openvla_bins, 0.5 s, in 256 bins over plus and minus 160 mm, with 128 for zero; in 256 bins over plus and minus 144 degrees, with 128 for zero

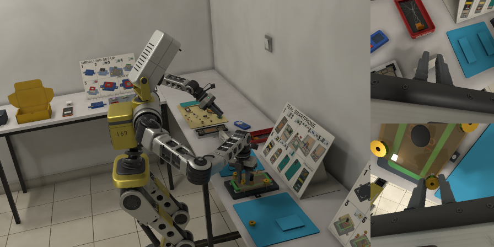R 251 248 1742, 10 90 42, 84 15 -52, 25. L 189 -53 2183, 73 69 3, -37 42 -82, 14. Base. Camera 1835, -10 -90 -42

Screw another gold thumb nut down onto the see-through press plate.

129 136 131 128 130 129 43 128 128 128 128 128 128 33 128 128 128
